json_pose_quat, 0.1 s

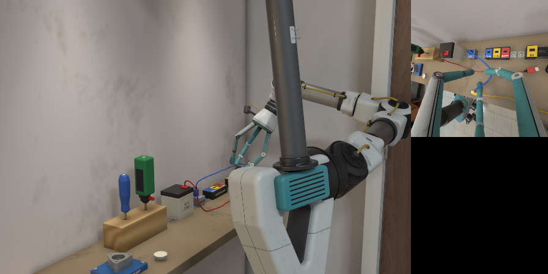R 583 -373 131, 25 52 -82, -13 -82 -56, 30, tips 0 -21 200, 19 10 200, -19 12 200. Base. Camera -611 755 590, 75 -62 -22, -64 -77 -2
{"arm": {"position": [0.583, -0.373, 0.131], "rotation": [0.286, -0.948, 0.099, -0.102], "gripper": 0.030, "thumb": [0.000, -0.021, 0.200], "index": [0.019, 0.010, 0.200], "middle": [-0.019, 0.012, 0.200]}, "base": [0.000, 0.000, 0.000]}

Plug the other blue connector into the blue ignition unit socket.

{"arm": {"position": [0.582, -0.372, 0.131], "rotation": [0.307, -0.933, 0.164, -0.085], "gripper": 0.031, "index": [0.018, 0.011, 0.200], "middle": [-0.019, 0.011, 0.200]}}
